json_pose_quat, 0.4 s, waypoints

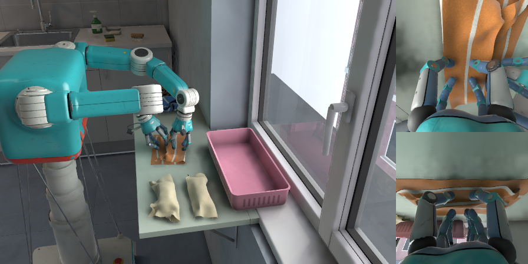R 410 26 27, 43 -6 -90, 72 63 30, 40, tips 0 -27 123, 26 0 123, 0 27 123, -27 0 123. L 481 11 19, -19 2 -98, -78 -61 13, 40, tips 0 27 123, 27 0 124, 0 -27 123, -27 0 123. Base. Camera 335 -1285 768, 15 87 -47, 98 -18 -1
{"right": {"position": [0.410, 0.026, 0.027], "rotation": [0.213, 0.427, 0.876, 0.068], "gripper": 0.040, "thumb": [0.000, -0.027, 0.123], "index": [0.026, 0.000, 0.123], "middle": [0.000, 0.027, 0.123], "ring": [-0.027, 0.000, 0.123]}, "left": {"position": [0.481, 0.011, 0.019], "rotation": [0.032, 0.894, -0.439, -0.089], "gripper": 0.040, "thumb": [0.000, 0.027, 0.123], "index": [0.027, 0.000, 0.124], "middle": [0.000, -0.027, 0.123], "ring": [-0.027, 0.000, 0.123]}, "base": [0.000, 0.000, 0.000]}

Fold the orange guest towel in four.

{"right": {"position": [0.396, 0.027, 0.020], "rotation": [0.212, 0.427, 0.876, 0.068], "thumb": [0.000, -0.027, 0.122]}, "left": {"position": [0.481, 0.012, 0.015], "rotation": [0.032, 0.894, -0.439, -0.088]}}
